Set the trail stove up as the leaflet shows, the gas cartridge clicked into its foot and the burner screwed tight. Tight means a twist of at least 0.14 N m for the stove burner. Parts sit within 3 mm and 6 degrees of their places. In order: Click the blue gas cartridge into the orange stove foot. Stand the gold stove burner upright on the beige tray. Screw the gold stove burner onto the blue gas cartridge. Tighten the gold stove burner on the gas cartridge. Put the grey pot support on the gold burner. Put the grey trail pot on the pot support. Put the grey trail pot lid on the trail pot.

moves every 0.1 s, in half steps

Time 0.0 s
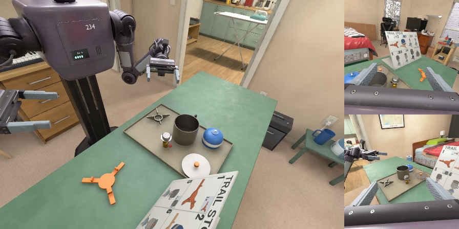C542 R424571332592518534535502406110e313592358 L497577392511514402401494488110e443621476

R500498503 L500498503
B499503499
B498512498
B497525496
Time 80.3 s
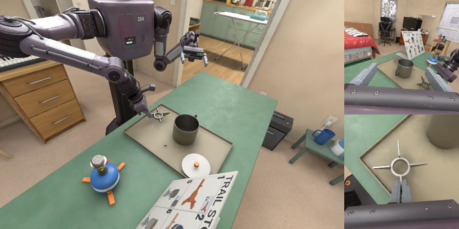C542 R483629394544589511525500403002e385539373 L535577440503514401400494497110e488621528

R478424461500520500500
R468432440500524500500
R462444424500526500500
R459452418499526501500e455494522
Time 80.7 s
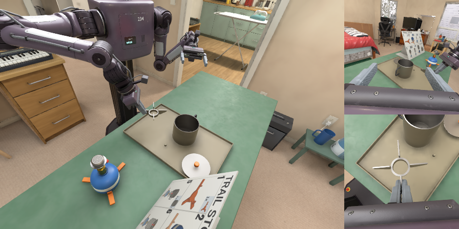C542 R478616384546589504510500401002e372537377 L535577440503514401400494497110e488621528

R457458415499526501500
R457462415500524500500
R455466414500524500500
R454468412499526501500
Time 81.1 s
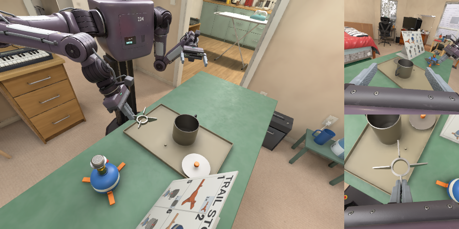C542 R467606362545589495489500401002e364538382 L534577440503514401400494497110e488621528

R454470412499526501500
R454472412500526500500
R454474412500526500500
R454474412499526501500
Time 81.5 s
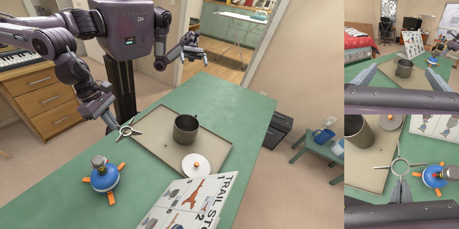C542 R457600342543589486469500405002e360540384 L534577440503514401400494497110e488621528

R455476417499524501500
R456478418499524501500e507488496
R462480427500522500500e509486495
R468484440499518499500e507490496
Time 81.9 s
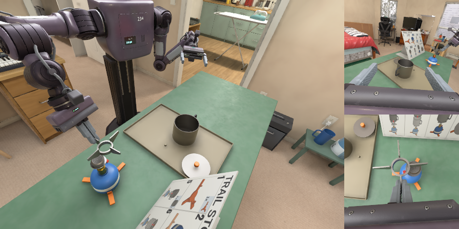C542 R447596324540589479453501412002e361538383 L534577440503514401400494497110e488621528

R478490461497512500500
R491492484
hold
hold
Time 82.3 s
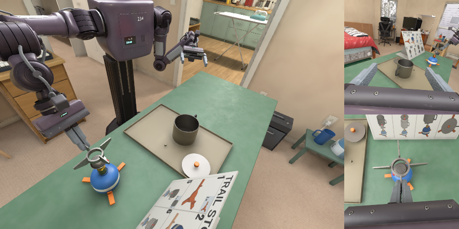C542 R444595318539589476448500414002e362537383 L534577440503514401400494497110e488621528

hold
hold
R500510503
R500522503
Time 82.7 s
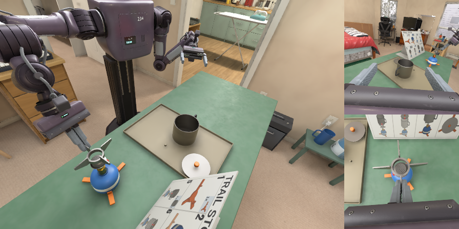C542 R444596318539589476448500414002e362538383 L534577440503514401400494497110e488621528

R500522503
R500514503
R500510503
R500510503
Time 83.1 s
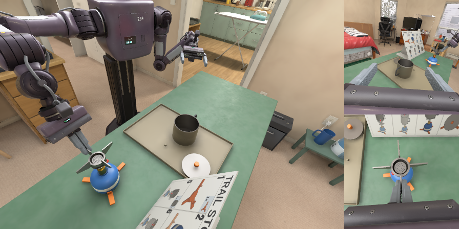C542 R444600318539589476448500414002e361539383 L534577440503514401400494497110e488621528

R500512503
R500512503
hold
hold
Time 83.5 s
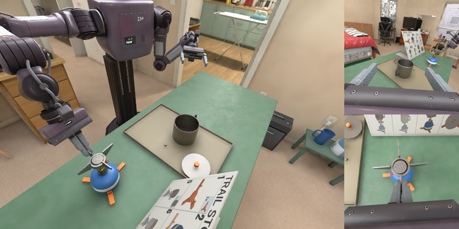C542 R444602318539589476448500414002e361539383 L534577440503514401400494497110e488621528

R500500503
hold
R500500503501500501522
hold
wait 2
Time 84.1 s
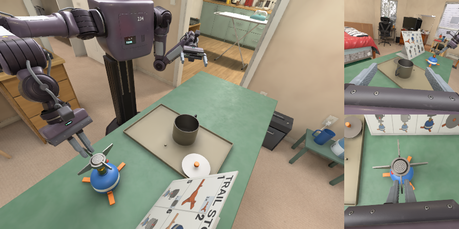C542 R444603318538589477448500414019e362539383 L534577440503514401400494497110e488621528

hold
hold
hold
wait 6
R498464507499498499505
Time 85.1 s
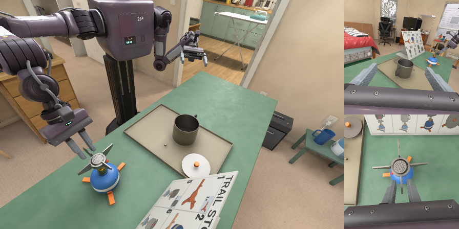C542 R444603318538589477448500414024e362539383 L534577440503514401400494497110e488621528

R502434514499496499500
R534432529499488499500
R571452544500480497500
R595476549500476497500
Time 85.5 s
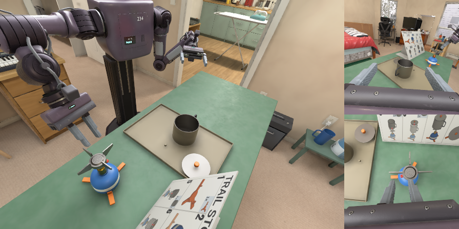C542 R452590324542588480456500410029e364536382 L534577440503514401400494497110e488621528

R601496549500476497500e549472477
R601506549500478497500e551474479
R599510551499476496500e558482478
R598516552499476496500e559486479
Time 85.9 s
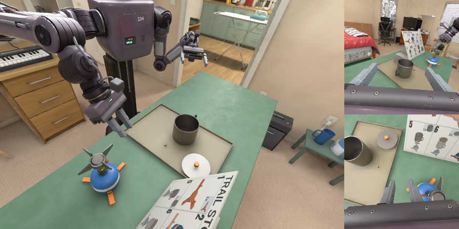C542 R474591334547588488473501404029e375531377 L535577440503514401400494497110e488621528

R599518548499476496500
R599522548499476496500
R599522548499476496500
R598522546499478496500
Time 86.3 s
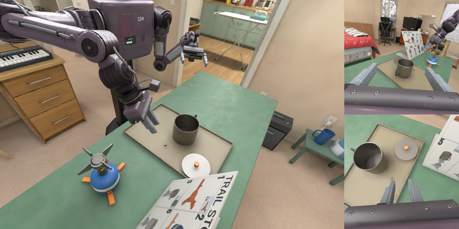C542 R496596344550586496491501400029e391529373 L535577440503514401400494497110e488621528

R598524546499478496500
R594526545499478496500
R587524543499478496500
R574522538500482497500
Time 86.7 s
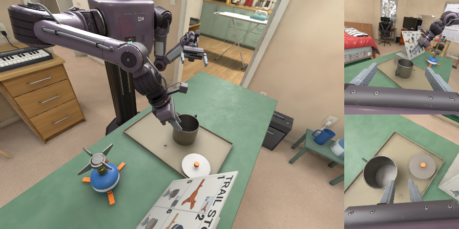C542 R517602353552585505508500400029e409531371 L535577440503514401400494497110e488621528

R558516529500486497500
R532508517
R508502506499498499500
hold
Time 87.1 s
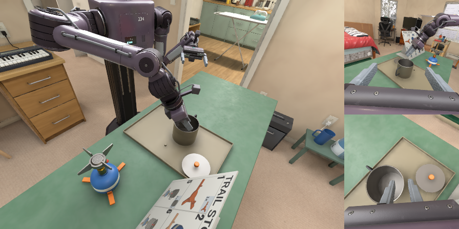C542 R526605357553585508515500401029e416532372 L535577440503514401400494497110e488621528

hold
R497498500
Re504494502
hold
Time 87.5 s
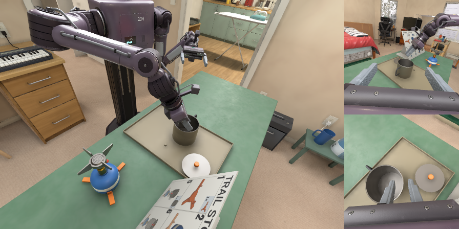C542 R525605357553584508514500401029e416532372 L535577440503514401400494497110e488621528

hold
R504520504
R511542503
R515554502
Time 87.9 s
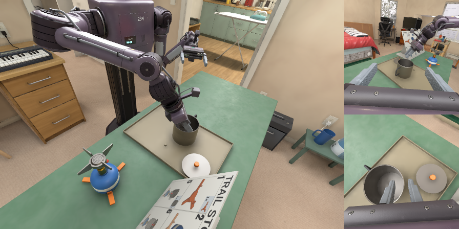C542 R526608358553584508515500401029e418534372 L534577440503514401400494497110e487621528

R517550504
R512540505
R507530505
R503516503
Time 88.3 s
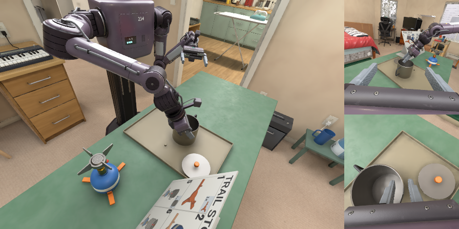C542 R530619358553585508515500401029e422538372 L535577440503514401400494497110e487621528

hold
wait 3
R497498500
hold
hold
